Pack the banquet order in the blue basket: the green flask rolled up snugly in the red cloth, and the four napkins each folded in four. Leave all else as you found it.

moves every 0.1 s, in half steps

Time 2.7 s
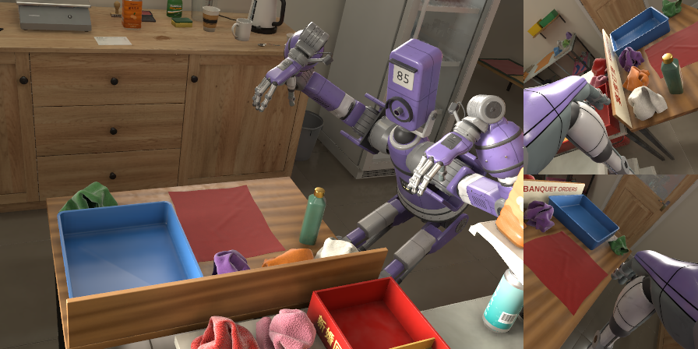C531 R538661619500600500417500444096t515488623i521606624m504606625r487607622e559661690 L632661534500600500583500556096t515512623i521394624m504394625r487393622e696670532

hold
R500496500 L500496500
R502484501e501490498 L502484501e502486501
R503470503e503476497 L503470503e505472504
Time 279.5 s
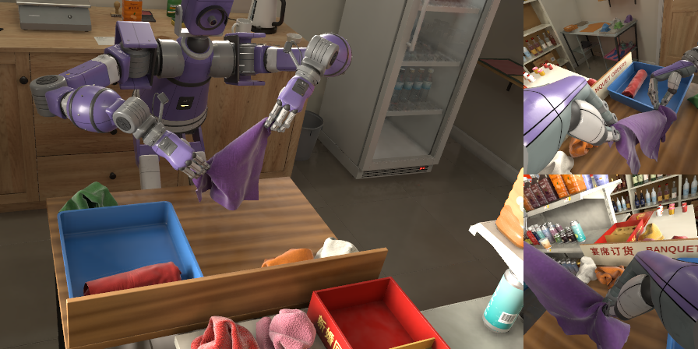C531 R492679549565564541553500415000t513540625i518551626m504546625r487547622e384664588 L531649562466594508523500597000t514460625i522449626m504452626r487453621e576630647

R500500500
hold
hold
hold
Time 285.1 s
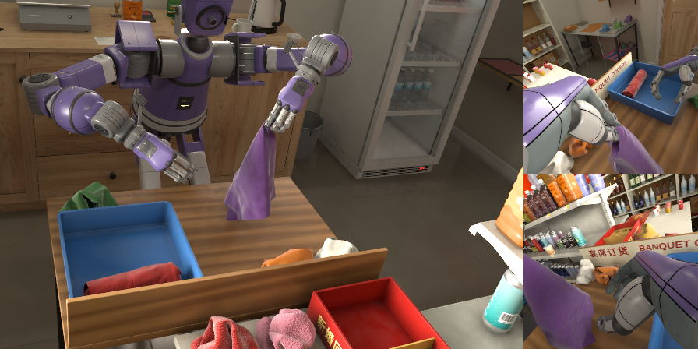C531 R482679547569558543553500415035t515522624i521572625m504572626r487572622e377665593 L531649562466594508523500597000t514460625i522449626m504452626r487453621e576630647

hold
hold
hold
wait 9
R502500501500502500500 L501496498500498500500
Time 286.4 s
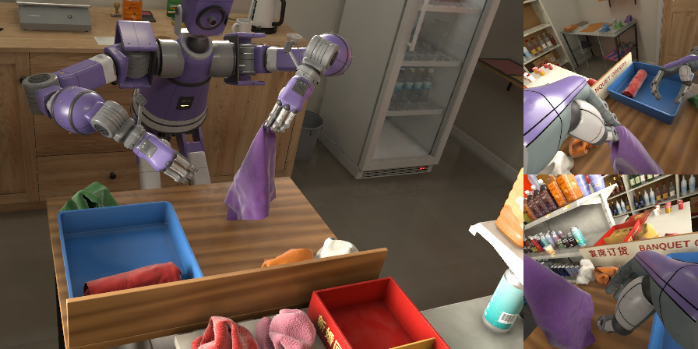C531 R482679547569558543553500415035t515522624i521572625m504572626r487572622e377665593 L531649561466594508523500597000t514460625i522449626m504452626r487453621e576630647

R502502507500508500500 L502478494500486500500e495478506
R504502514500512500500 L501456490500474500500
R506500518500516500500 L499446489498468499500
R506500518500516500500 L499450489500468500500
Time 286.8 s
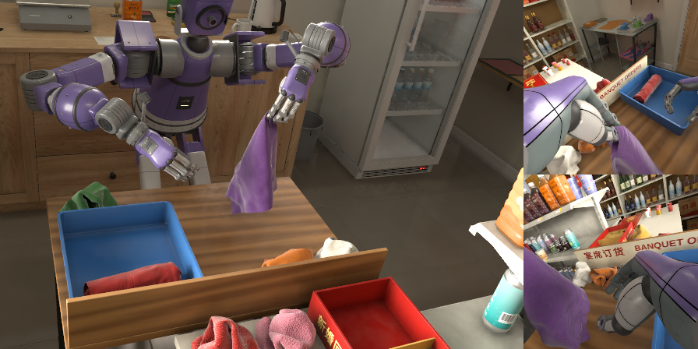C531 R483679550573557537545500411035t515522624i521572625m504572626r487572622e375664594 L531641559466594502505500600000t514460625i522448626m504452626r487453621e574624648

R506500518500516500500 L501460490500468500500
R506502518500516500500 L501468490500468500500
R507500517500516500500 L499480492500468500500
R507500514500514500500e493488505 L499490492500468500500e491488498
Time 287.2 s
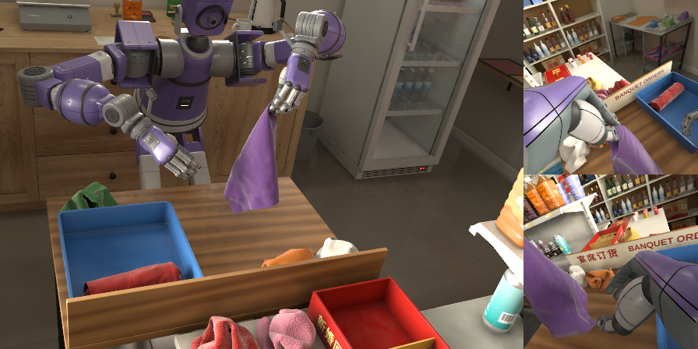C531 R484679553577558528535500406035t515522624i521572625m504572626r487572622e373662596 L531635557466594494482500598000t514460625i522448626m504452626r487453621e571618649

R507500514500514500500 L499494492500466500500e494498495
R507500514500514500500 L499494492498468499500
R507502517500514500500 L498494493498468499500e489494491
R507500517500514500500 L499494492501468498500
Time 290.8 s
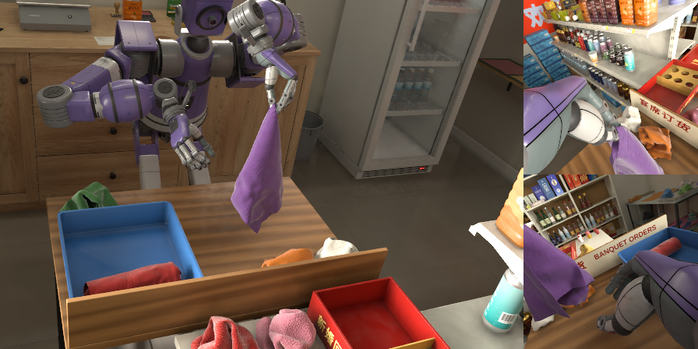C531 R494682566580557482478500403035t515522624i521572625m504572626r487572622e389670586 L531631548498594466400500505000t514460625i522448626m504452626r487453621e539610630

hold
hold
hold
hold
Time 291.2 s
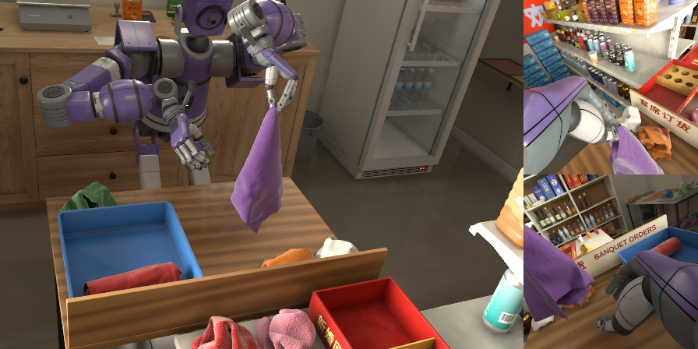C531 R494682566580557482478500403035t515522624i521572625m504572626r487572622e389670586 L531631548498594466400500505000t514460625i522448626m504452626r487453621e539610630

hold
hold
hold
hold
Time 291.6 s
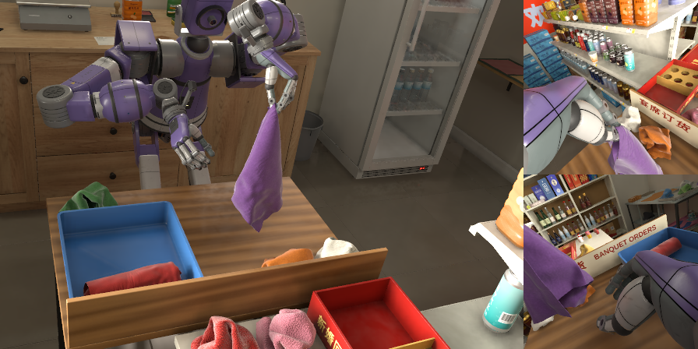C531 R494682566580557482478500403035t515522624i521572625m504572626r487572622e389670586 L531631548498594466400500505000t514460625i522448626m504452626r487453621e539610630

hold
hold
hold
hold
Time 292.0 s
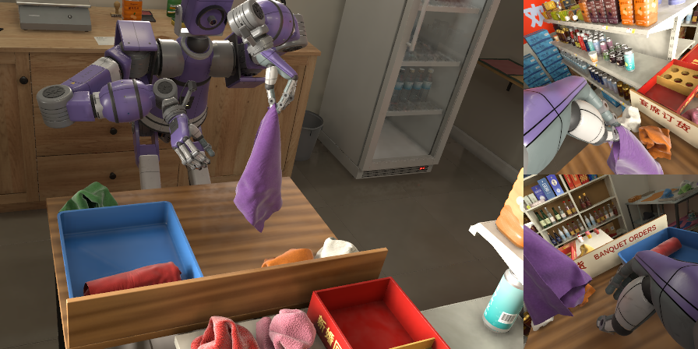C531 R494682566580557482478500403035t515522624i521572625m504572626r487572622e389670586 L531631548498594466400500505000t514460625i522448626m504452626r487453621e539610630

hold
hold
hold
hold
hold
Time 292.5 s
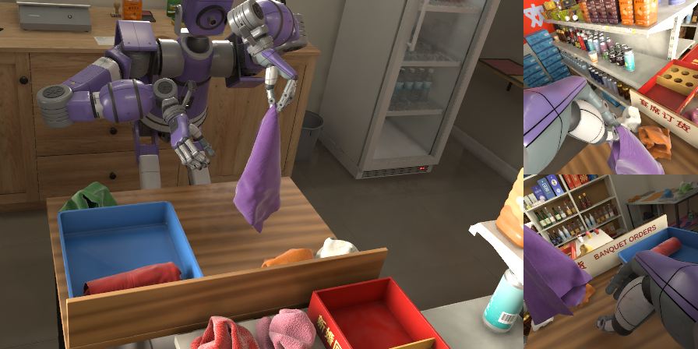C531 R494682566580557482478500403035t515522624i521572625m504572626r487572622e389670586 L531631548498594466400500505000t514460625i522448626m504452626r487453621e539610630

hold
hold
hold
hold
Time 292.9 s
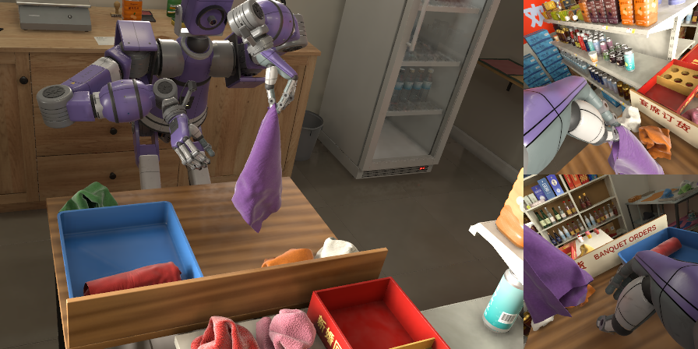C531 R494682566580557482478500403035t515522624i521572625m504572626r487572622e389670586 L531631548498594466400500505000t514460625i522448626m504452626r487453621e539610630

hold
hold
hold
hold
hold
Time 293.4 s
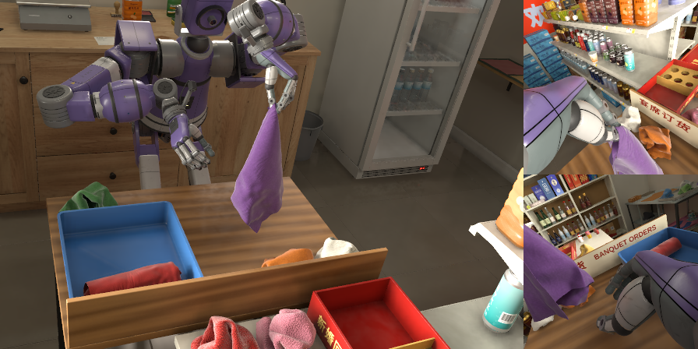C531 R494682566580557482478500403035t515522624i521572625m504572626r487572622e389670586 L531631548498594466400500505000t514460625i522448626m504452626r487453621e539610630

R523506501498506490500t500502500m500498500r500498500
R547512501494510482500m500499500
R560516501493512478500t501507499i500498500m500498499
R555516500493514478500t500501500i500499501m500499500e563548488
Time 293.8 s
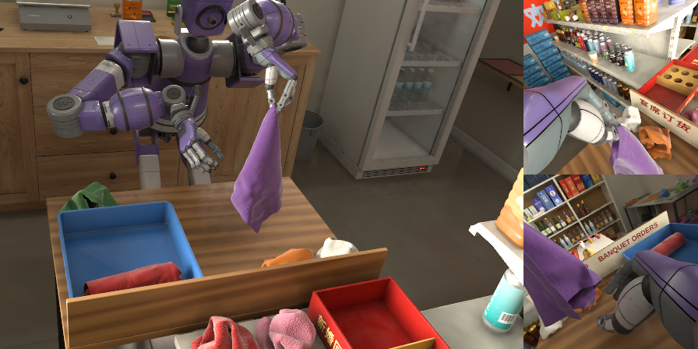C531 R501683565584548475472499404031t515525624i521572625m504570625r487570622e397677584 L531631548498594466400500505000t514460625i522448626m504452626r487453621e539610630

R548516499493514478500t500503499i500499500m500499499
R544514498493512478500t500509498i500496499m500496499e553556506
R541514496494510482500t500498500i500498500m500499500e546560514
R538514493496508486500m500501501
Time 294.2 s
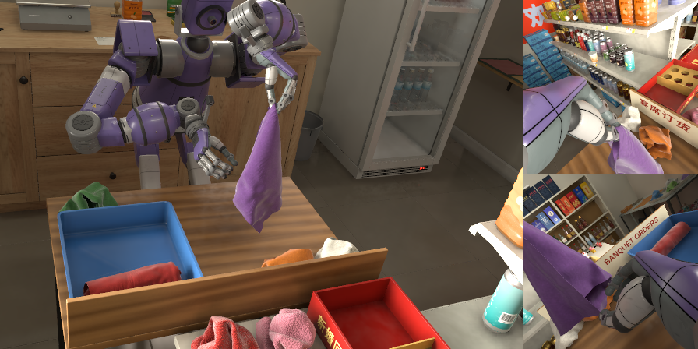C531 R511686565588534466464500407022t515531623i521568625m504567624r487570622e409688585 L531631548498594466400500505000t514460625i522448626m504452626r487453621e539610630

R533512492497504492500
R532510491e529524506
R529510491e528528511
R528510490e525522508
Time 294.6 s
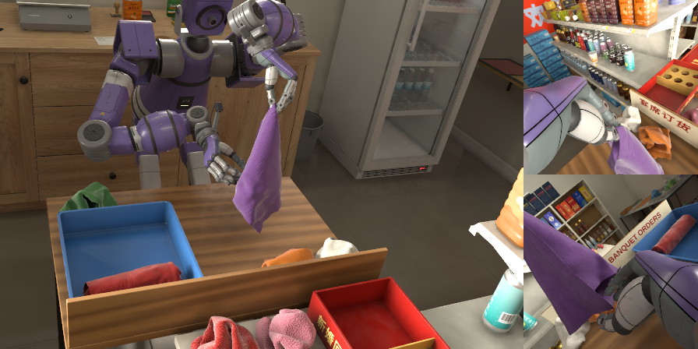C531 R518688563588531464462500407029t515524624i521569625m504569625r487570622e416694586 L531631548498594466400500505000t514460625i522448626m504452626r487453621e539610630

R523510488
R519506487
R509504492
hold
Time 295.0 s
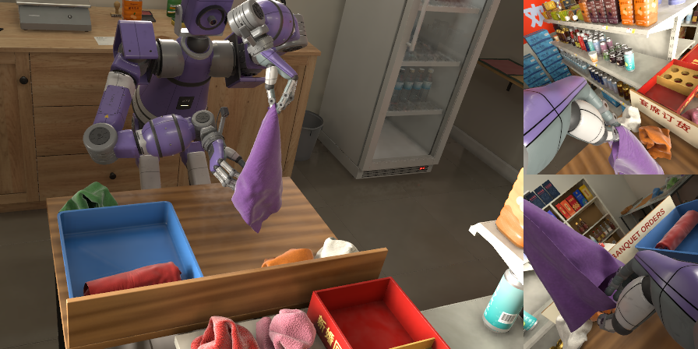C531 R522689560588531464462500407029t515524624i521569625m504569625r487570622e419695587 L531631548498594466400500505000t514460625i522448626m504452626r487453621e539610630

R502500501
hold
Rt500502501i500497500m500497500r500497500
Rt500504501i500495500m500495500r500495500
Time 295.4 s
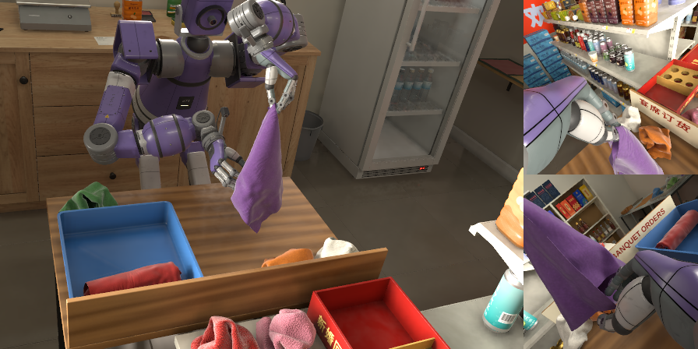C531 R522690561588531464462500407029t515525624i521568625m504569625r487569622e419695587 L531631548498594466400500505000t514460625i522448626m504452626r487453621e539610630

Rt500505500i500495500m500495500r500494500
Rt500506500i500494500m500495500r500494500
Rt500506500i500494500m500495500r500494500
Ri500494500m500495500r500494500
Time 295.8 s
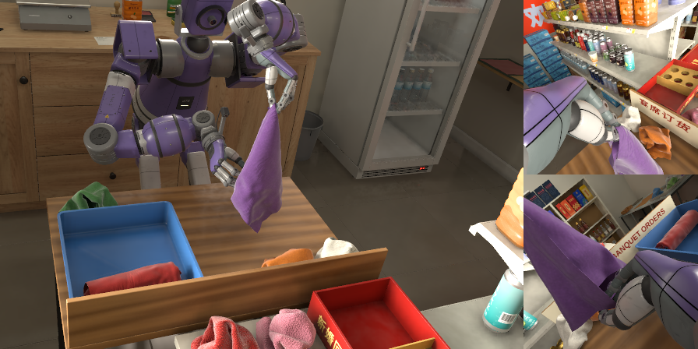C531 R522690561588531464462500407015t515531625i521561626m504562626r487562622e419695587 L531631548498594466400500505000t514460625i522448626m504452626r487453621e539610630

Rt500505500i500494500m500494500r500494500
Rt500506500i500494500m500494500r500494500
Rt500506500i500494500m500494500r500494500
Rt500506500i500495500m500494500r500495500
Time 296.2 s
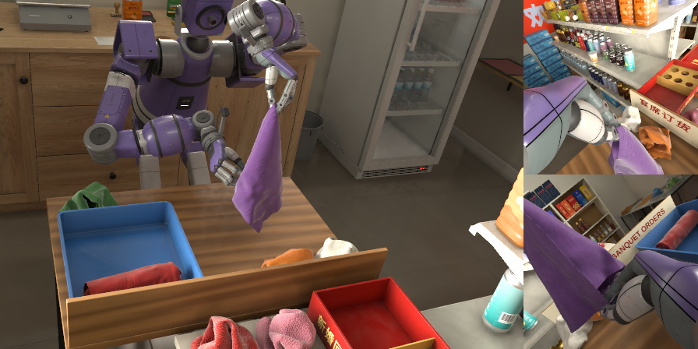C531 R522689561588531464462500407001t515538625i521554626m504555626r487554622e419695587 L531631548498594466400500505000t514460625i522448626m504452626r487453621e539610630

Rt500506500i500493499m500494500r500494500
Rt500507499m500494499r500495499
Rt500508499i500494498m500495499
Rt501510497i499493498m501497499
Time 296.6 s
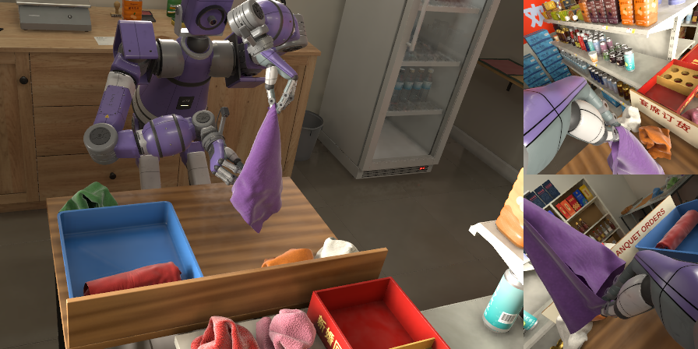C531 R522689561588531464462500407000t515539626i521552626m503550626r487548621e419695587 L531631548498594466400500505000t514460625i522448626m504452626r487453621e539610630

Rt502517494i499489496m501495497r500499500
Rt502522491i498486494m501494496
hold
hold
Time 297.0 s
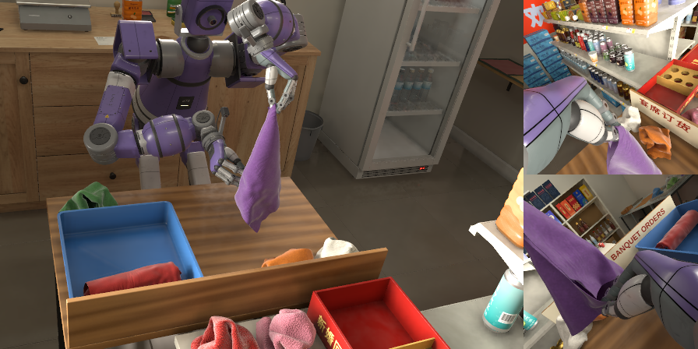C531 R522689561588531464462500407000t513540625i520551626m504549625r487547621e419695587 L531631548498594466400500505000t514460625i522448626m504452626r487453621e539610630

hold
hold
R487498494502492510500 L512506508500516500500
R472494489504484517500 L524510518500530500500
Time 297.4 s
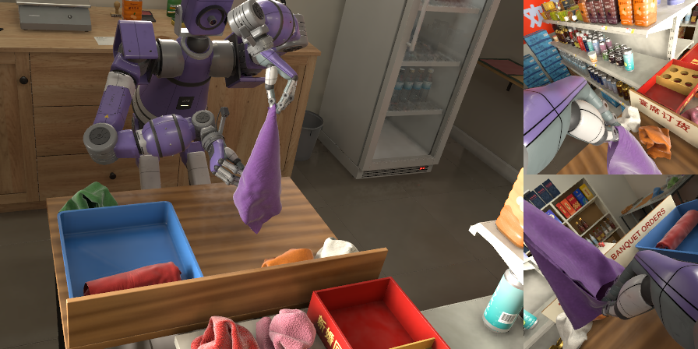C531 R521690560588533466464500407000t513540625i520551626m504549625r487547621e418694586 L531632549497594466400500509000t514460625i522448626m504452626r487453621e541610631

R466488487503478521500 L534512525500538500500
R468488491504478522500 L532512525500540500500
R471484491504478522500e451446486 L529514525502540501500
R472482492506480521500e455444488 L527516526502538501500
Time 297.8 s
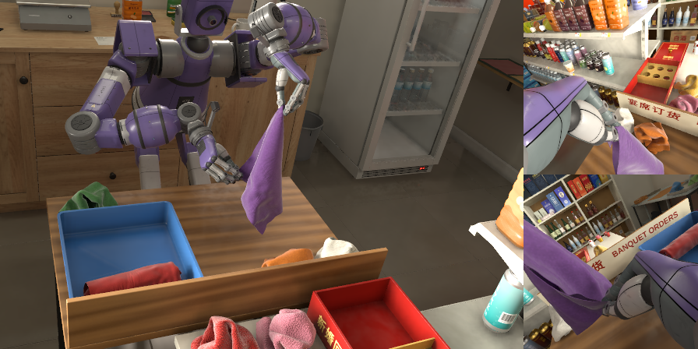C531 R515688559587545478477498403000t513541625i520552626m504549625r487547621e407685584 L537634553489594467405500532000t514460625i522448626m504452626r487453621e558612639

R474478491504480520500 L527514526500538500500
R477476493504478520500 L527514526500538500500
R478476494503478521500 L525516527500538500500
R481476497503480521500 L523516525500536500500e552540537
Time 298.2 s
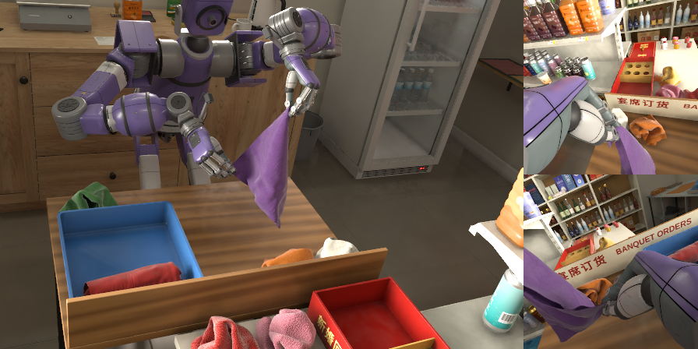C531 R509684558581559494494499400000t513541625i520552626m504549625r487547621e399675582 L542638559480594472419500559000t514460625i522449626m504452626r487453621e570618648

R483474496502480525500 L523516525500534500500e546542532
R487470497496478529500 L522518527503530500500e536532531
R487466499494478532500 L520518528503526497500
R487460499494478532500 L519518530503524497500
